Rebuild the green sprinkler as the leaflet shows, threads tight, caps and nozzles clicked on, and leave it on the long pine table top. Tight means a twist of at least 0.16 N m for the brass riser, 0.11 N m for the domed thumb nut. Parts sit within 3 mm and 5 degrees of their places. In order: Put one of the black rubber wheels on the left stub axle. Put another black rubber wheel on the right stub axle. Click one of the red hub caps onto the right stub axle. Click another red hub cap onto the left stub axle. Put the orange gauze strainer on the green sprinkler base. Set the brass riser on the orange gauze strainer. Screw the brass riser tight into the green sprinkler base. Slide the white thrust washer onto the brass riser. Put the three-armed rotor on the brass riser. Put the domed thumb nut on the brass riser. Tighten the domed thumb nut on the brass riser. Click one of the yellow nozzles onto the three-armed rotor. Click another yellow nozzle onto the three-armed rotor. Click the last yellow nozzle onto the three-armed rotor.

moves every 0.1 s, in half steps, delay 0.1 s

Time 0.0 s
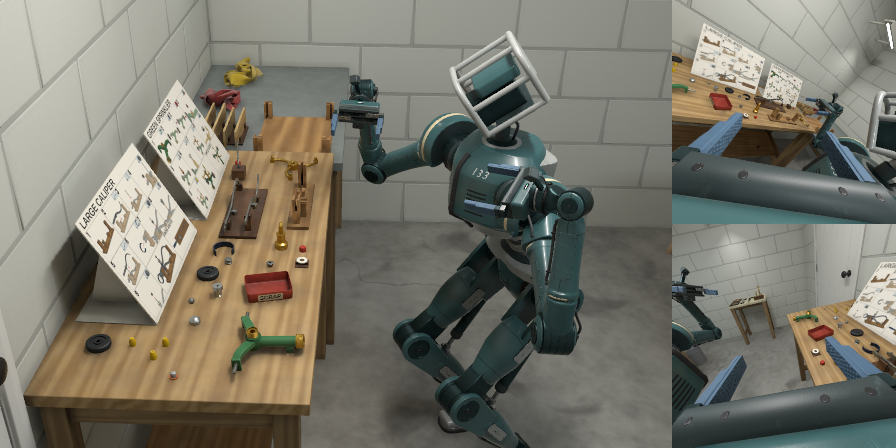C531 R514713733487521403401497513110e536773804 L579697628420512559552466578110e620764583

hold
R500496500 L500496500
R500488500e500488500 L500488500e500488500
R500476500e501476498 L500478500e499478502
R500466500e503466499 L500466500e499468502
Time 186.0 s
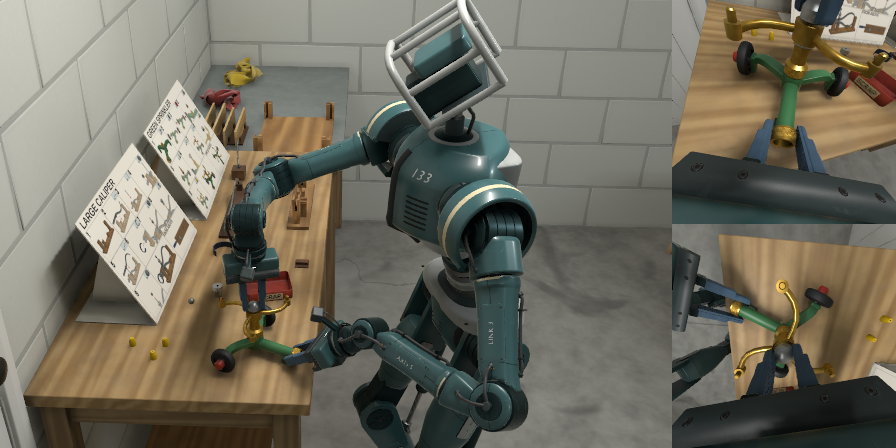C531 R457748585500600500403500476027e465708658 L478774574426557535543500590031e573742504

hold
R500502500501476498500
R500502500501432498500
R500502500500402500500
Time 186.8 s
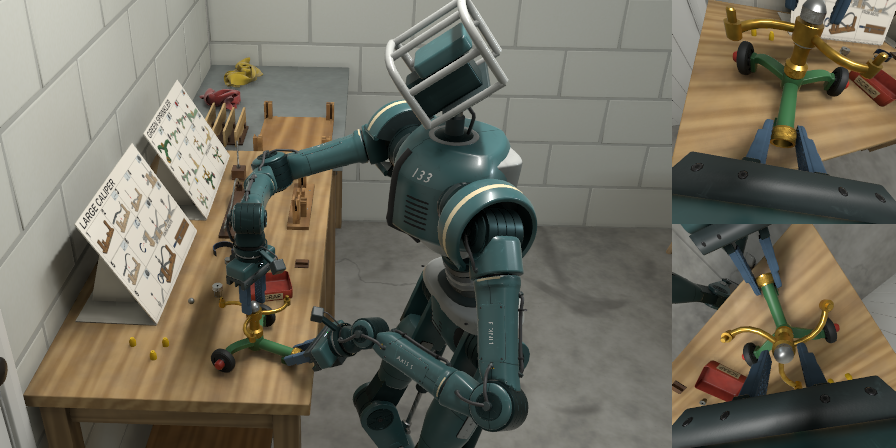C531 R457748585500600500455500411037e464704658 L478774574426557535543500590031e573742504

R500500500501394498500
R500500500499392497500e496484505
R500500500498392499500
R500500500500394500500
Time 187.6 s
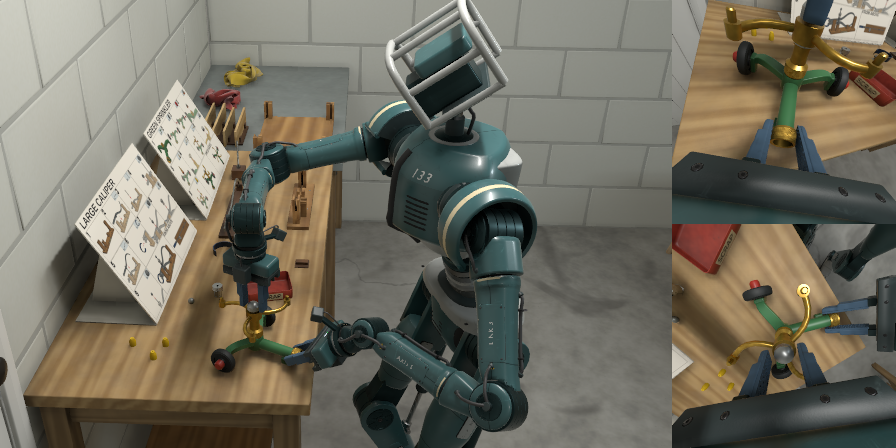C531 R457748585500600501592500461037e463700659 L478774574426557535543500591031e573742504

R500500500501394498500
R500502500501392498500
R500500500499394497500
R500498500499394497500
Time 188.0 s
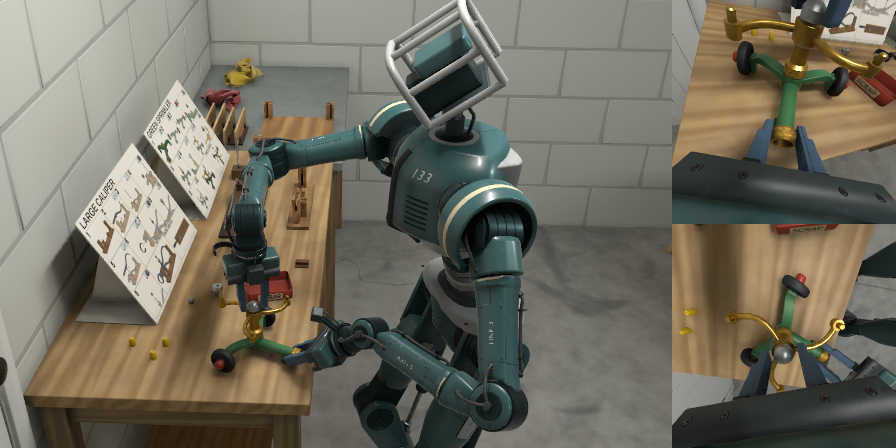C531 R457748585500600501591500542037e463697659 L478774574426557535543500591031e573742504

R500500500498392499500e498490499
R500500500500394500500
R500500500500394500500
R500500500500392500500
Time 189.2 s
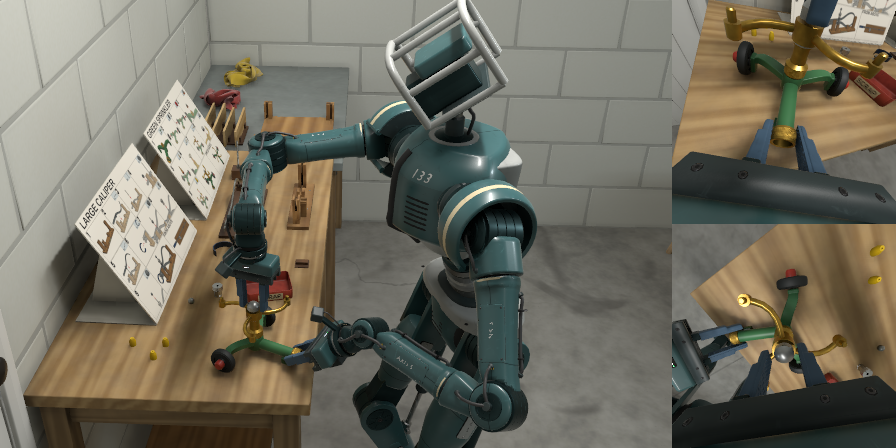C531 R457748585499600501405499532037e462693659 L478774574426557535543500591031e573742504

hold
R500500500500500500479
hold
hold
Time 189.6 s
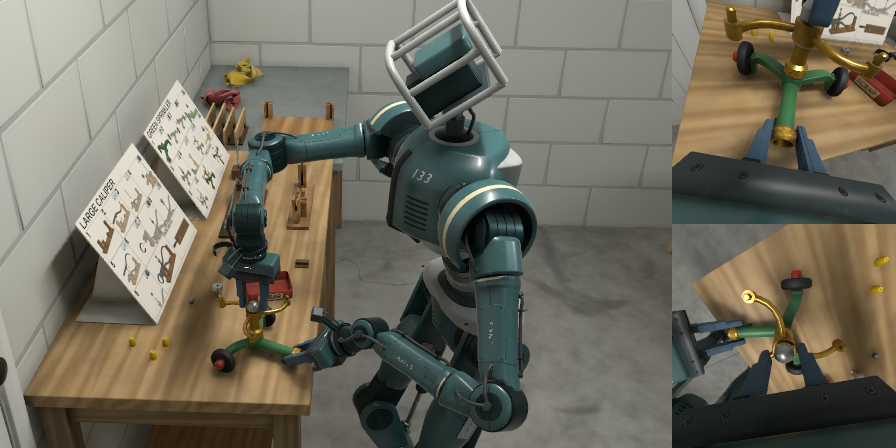C531 R457748585499600501404499528032e462693659 L478774574426557535543500591031e573742504

hold
R500500500
hold
R500500500500524500500
R500500500500566500500e500498500
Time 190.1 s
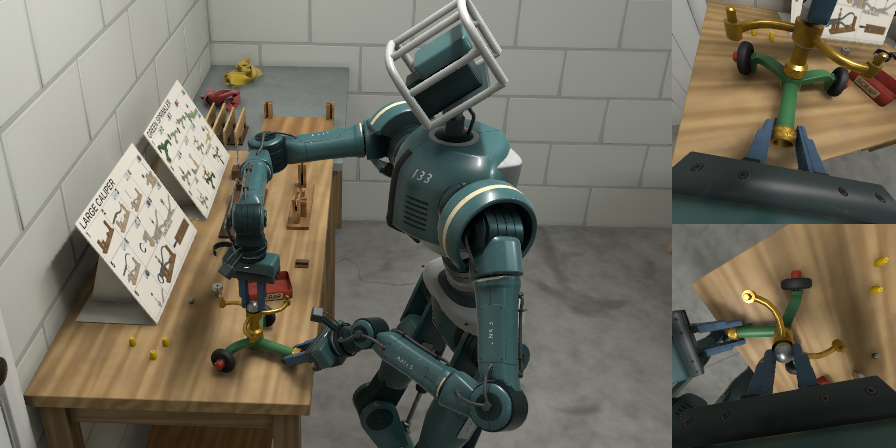C531 R457748585499600501405499530025e462693659 L478774574426557535543500591031e573742504

R500500500500594500500
R500500500499602502500
R500500500499602502500
R500500500500604500500e500502500
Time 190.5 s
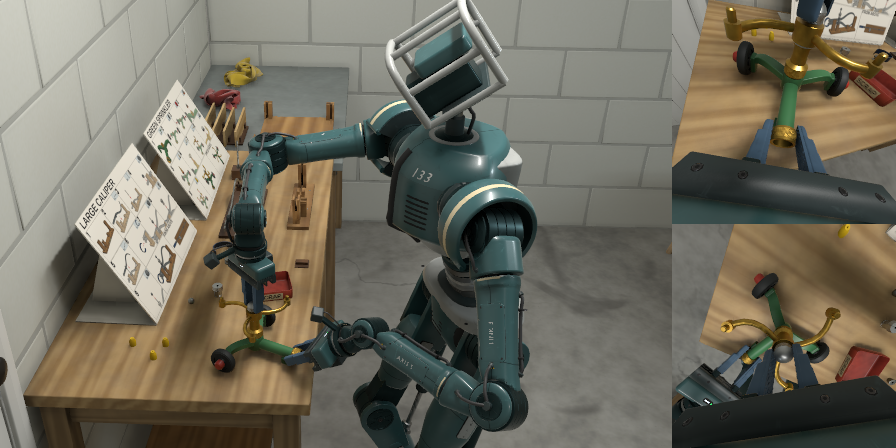C531 R457748585500600500447500584025e462694660 L478774574426557535543500591031e573742504

R500500500502602501500
R500500500501604503500
R499500502499604502500
R499500502500602500500
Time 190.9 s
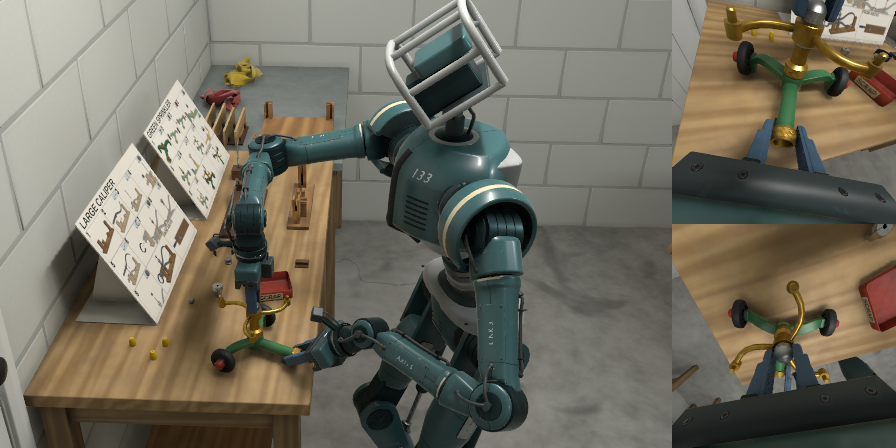C531 R457748585500600500523500597025e462695659 L478774574426557535543500590031e573742504

R499500502502602501500e501504498
R499498502502604501500
R499498502501602503500
R499498502501602503500
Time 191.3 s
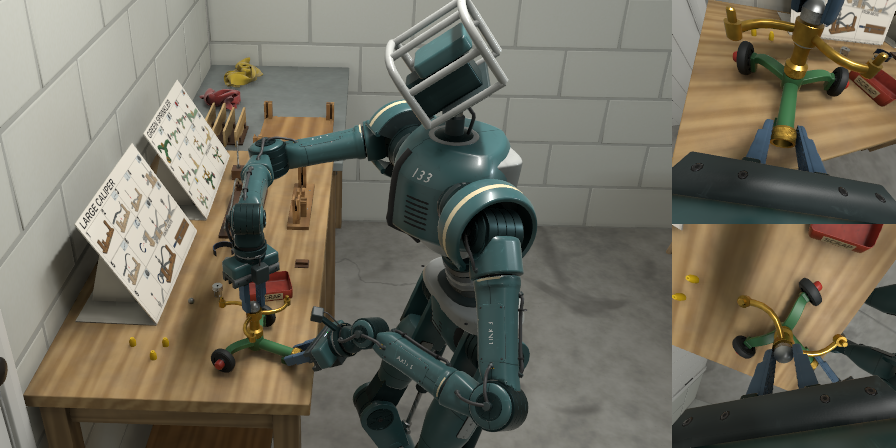C531 R457748585500600500585500553025e463697659 L478774574426557535543500590031e573742504

R499498502500604500500e500502500
R499498502500604500500
R500500500500582500500
R501500498500540500500
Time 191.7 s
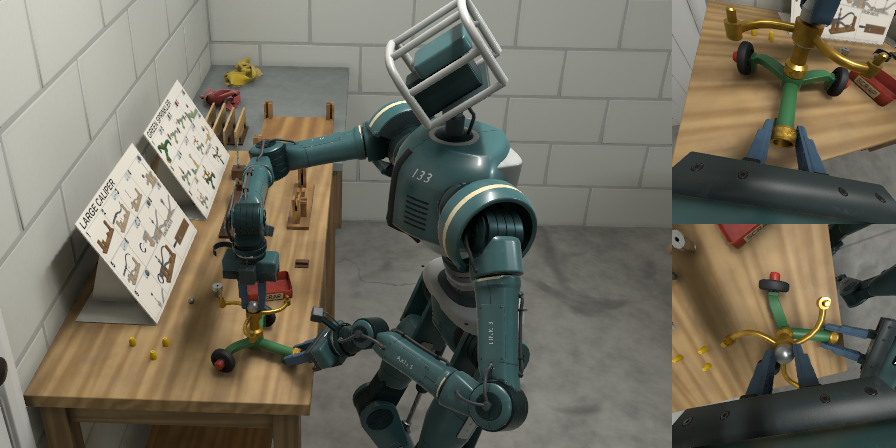C531 R457748585500600500598500480026e463698660 L478774574426557535543500590031e573742504

hold
hold
R500500500500520500500
R500500500500536500500
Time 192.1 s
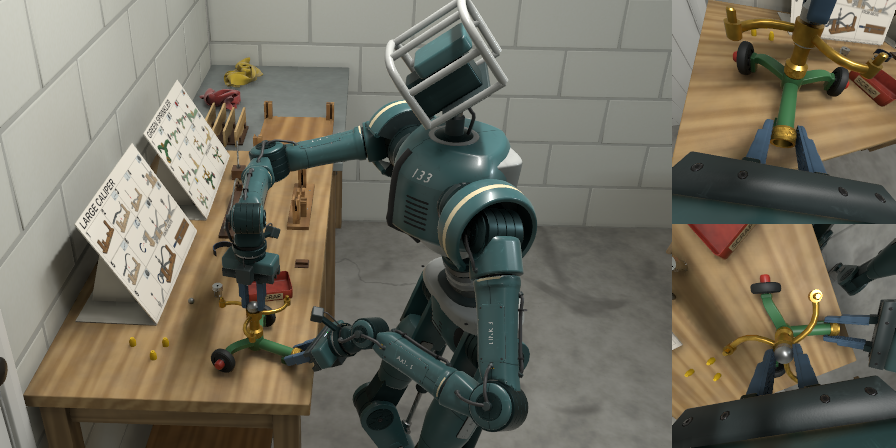C531 R457748585500600500595500469025e463699659 L478774574426557535543500590031e573742504

R500500500500528500500
hold
hold
R500500500500500500515 L500500500500498500525
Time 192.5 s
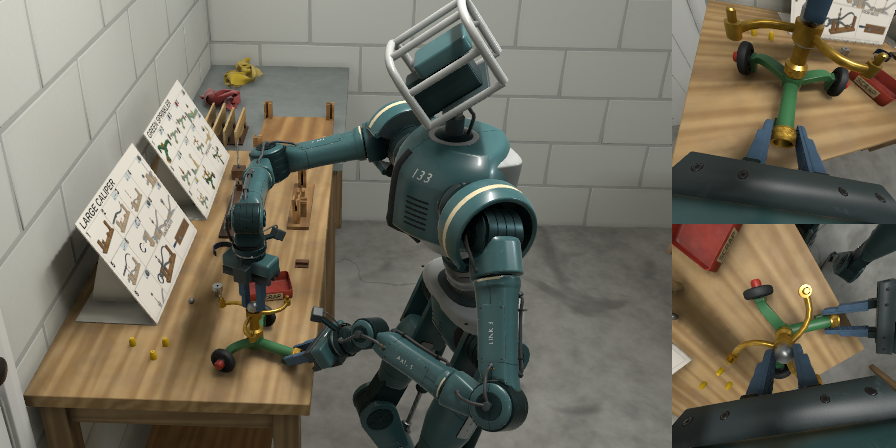C531 R457748585500600500589500454025e463699659 L478774574426557535543500590031e573742504

hold
hold
hold
hold
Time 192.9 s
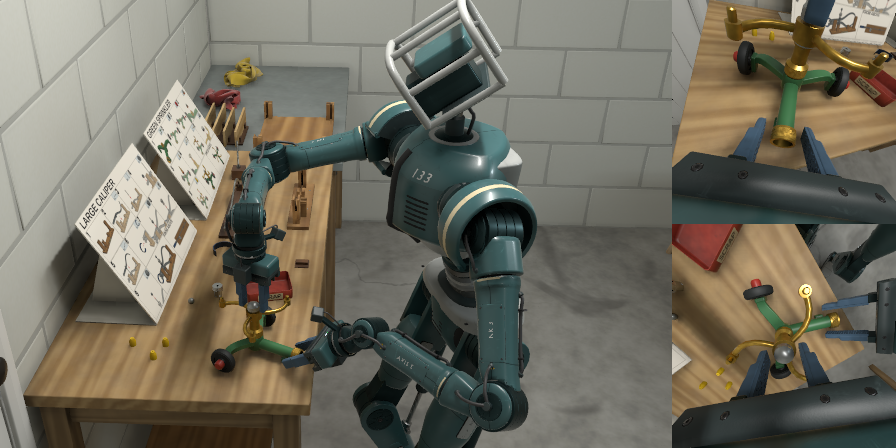C531 R457748585500600500589500454041e463699659 L478774574426557535542500591054e573742504

hold
L501498498
R500496500500488500500 L503490497
R500492500500474500500 L509478495
R500486500500452500500 L517458492
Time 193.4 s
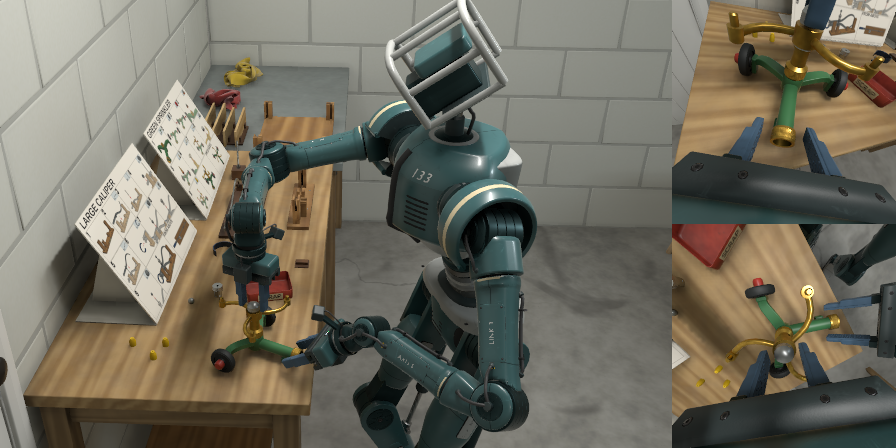C531 R457747585500600500592500460041e463699659 L478773574426557535542500591056e573741504

R500480500500432500500 L518440488
R500474500500416500500 L518436479498498499500
R500472500500408500500e496474498 L512442468498496499500
R497472501500406500500e496472498 L506462448501492498500
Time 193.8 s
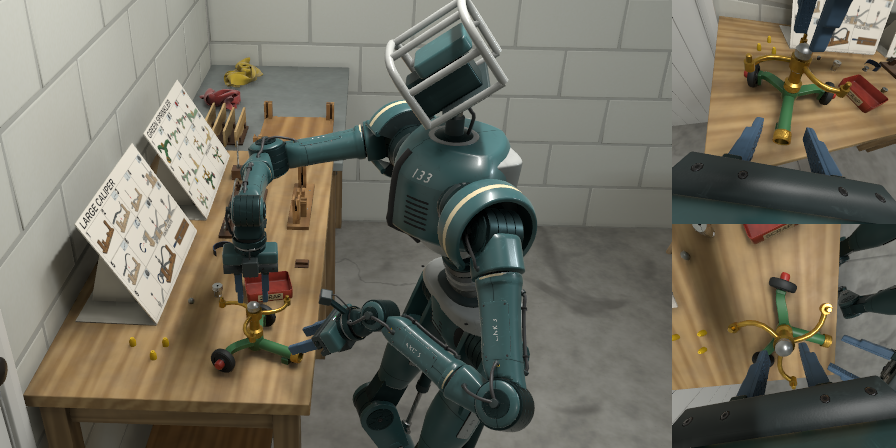C531 R457742585500600500599500514041e463696659 L482760570425558533541500591056e574736498

R492474503502408501500 L499484432501488498500
R478478510504416506500 L486494422499482497500
R460484517504428515503 L474496416498476495500e510474483
R432492525505436524500 L462488413499470493500e496486489
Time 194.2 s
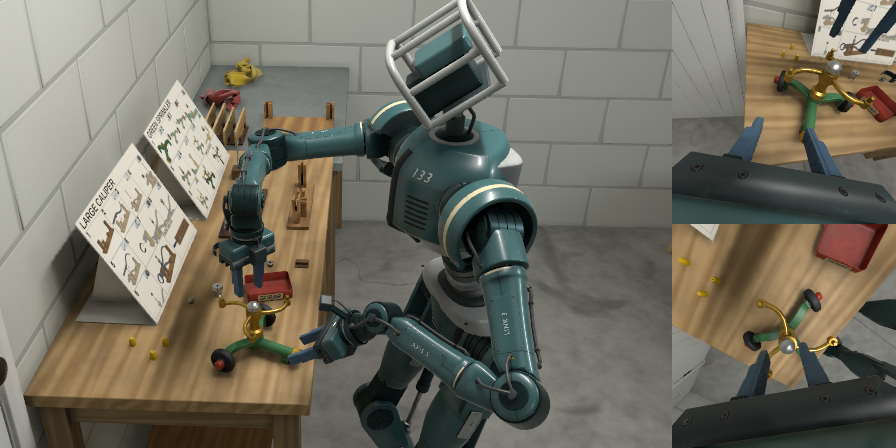C531 R453737587495600501569502572041e462691660 L480756555423559524530500595056e578726491

R414500527506444531500 L457480413501466494500e485492494
R404508525505446537500 L465474410499464493500e485490494
R400514524504444541500 L476472406500462491500
R402518524503446543500 L489468406500462491500
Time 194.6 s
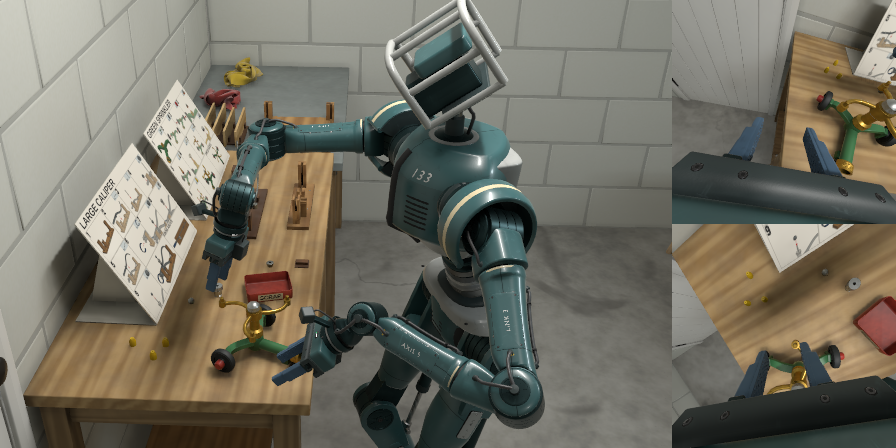C531 R434738592470595498529511595044e461688666 L472751535423564504504499600056e576723489

R407524522503448543503 L502464407500462491500
R414534521501450542500 L509452414500462491500
R424544519501452542500 L514442429499464493500
R435554513499454541500 L512446453501470494500
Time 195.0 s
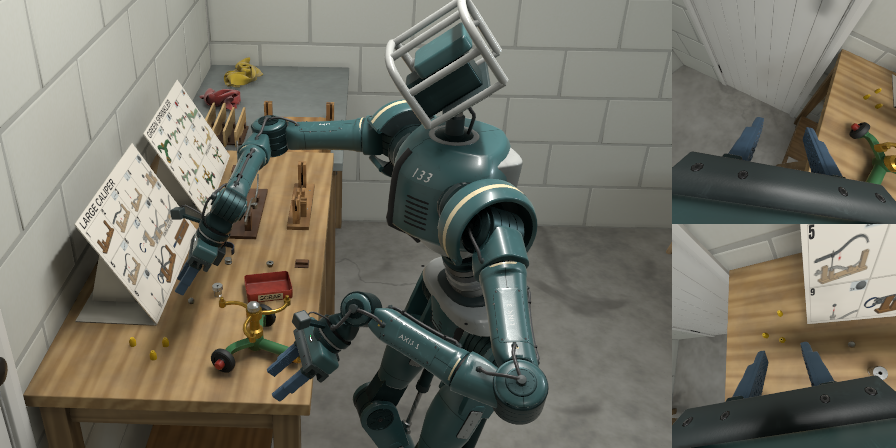C531 R414744598444582484487510599047e462690677 L473741515429569483475499597056e575717486

R446562503499458537500 L508458471500478496500
R453562492500466530500 L505474485499488497500
R455554482501476522500 L502488495
R452538475499486513500e496518465
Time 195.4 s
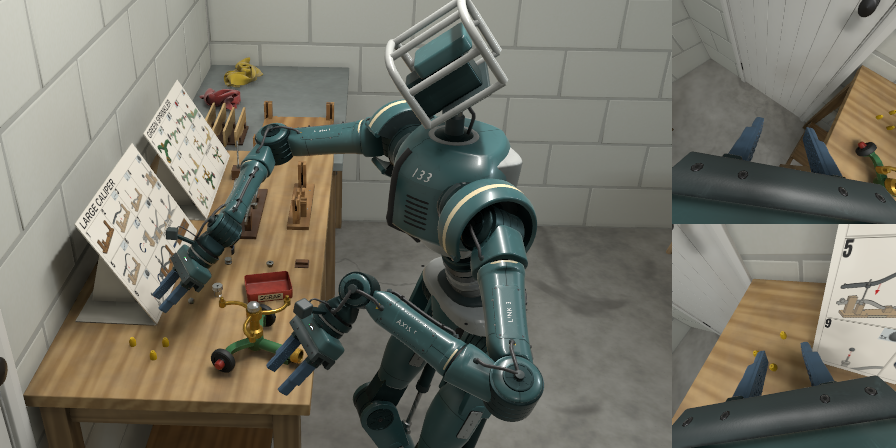C531 R401756598432566467458502591047e465698683 L475733510434570473462500593056e572714485

R448526470498494505500
R446520469499498502500
R453524473 L498500499
R466526478
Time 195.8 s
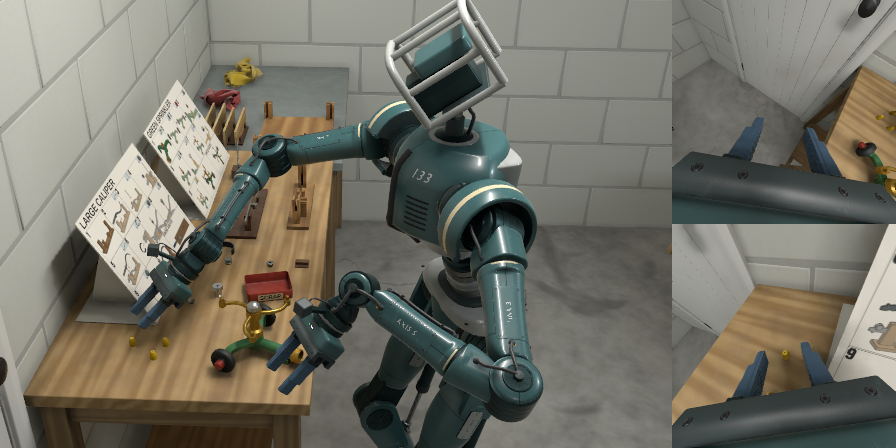C531 R390762592431563464453499588047e464701674 L475733509434570473462500593056e572714485

R480528487 L500500500
R492524494
R499518497
R500508500
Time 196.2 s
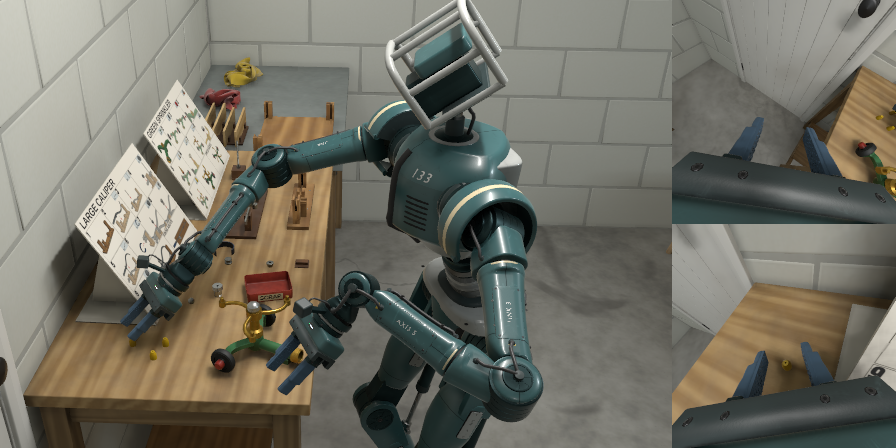C531 R386767590431563464453500588047e464704666 L475733509434570473462500593056e572714485

R500502500
hold
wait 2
R501510498500500500497
R502520496500500500486
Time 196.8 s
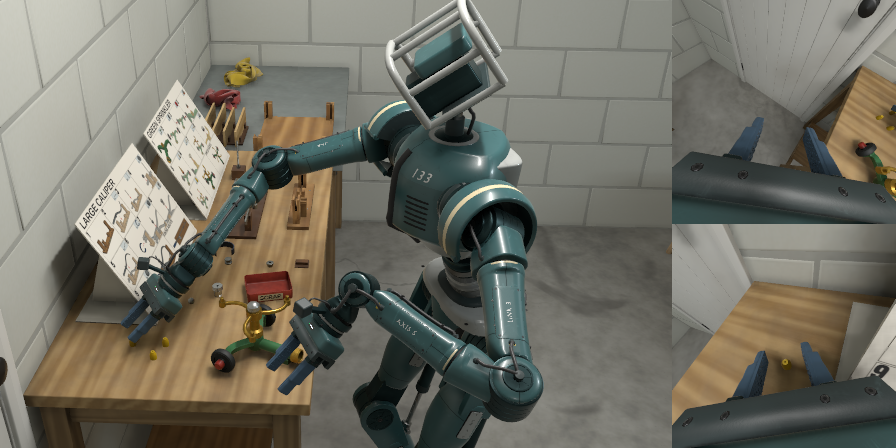C531 R386768590431563464453500588045e464705666 L475733509434570473462500593056e572714485

R503526497
R503528499
R500520500
R500512500
